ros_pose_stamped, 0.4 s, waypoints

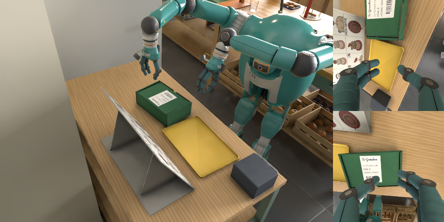R 603 -339 181, -1 -1 -100, -12 -99 1, 38, tips 0 -28 146, 12 27 147, -12 27 147. L 524 -91 176, 43 -5 -90, -89 11 -43, 39, tips 0 28 145, 12 -28 147, -12 -27 147. Base. Camera 1369 420 888, -57 -49 -65, -66 75 2
right_pose: {position: {x: 0.6033, y: -0.3391, z: 0.1808}, orientation: {x: 0.998, y: -0.059, z: -0.007, w: 0.005}}
right_gripper: {position: 0.0382}
right_thumb: {thumb_x: 0.0000, thumb_y: -0.0281, thumb_z: 0.1459}
right_index: {index_x: 0.0115, index_y: 0.0271, index_z: 0.1471}
right_middle: {middle_x: -0.0115, middle_y: 0.0273, middle_z: 0.1470}
left_pose: {position: {x: 0.5244, y: -0.0914, z: 0.1757}, orientation: {x: -0.647, y: 0.729, z: -0.165, w: 0.149}}
left_gripper: {position: 0.0388}
left_thumb: {thumb_x: 0.0000, thumb_y: 0.0284, thumb_z: 0.1451}
left_index: {index_x: 0.0115, index_y: -0.0277, index_z: 0.1466}
left_middle: {middle_x: -0.0115, middle_y: -0.0273, middle_z: 0.1469}
base: {forward: 0.0000, left: 0.0000, turn_left: 0.000}

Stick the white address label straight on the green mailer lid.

right_pose: {position: {x: 0.6011, y: -0.2802, z: 0.1445}, orientation: {x: 0.998, y: -0.059, z: -0.007, w: 0.005}}
right_gripper: {position: 0.0067}
right_thumb: {thumb_x: 0.0000, thumb_y: -0.0128, thumb_z: 0.1428}
right_index: {index_x: 0.0115, index_y: 0.0140, index_z: 0.1445}
right_middle: {middle_x: -0.0115, middle_y: 0.0138, middle_z: 0.1445}
left_pose: {position: {x: 0.5242, y: -0.0905, z: 0.1748}, orientation: {x: -0.648, y: 0.729, z: -0.165, w: 0.149}}
left_gripper: {position: 0.0389}
left_thumb: {thumb_x: 0.0000, thumb_y: 0.0285, thumb_z: 0.1451}
left_index: {index_x: 0.0115, index_y: -0.0278, index_z: 0.1465}
left_middle: {middle_x: -0.0115, middle_y: -0.0274, middle_z: 0.1469}
base: {forward: -0.0001, left: 0.0000, turn_left: 0.000}
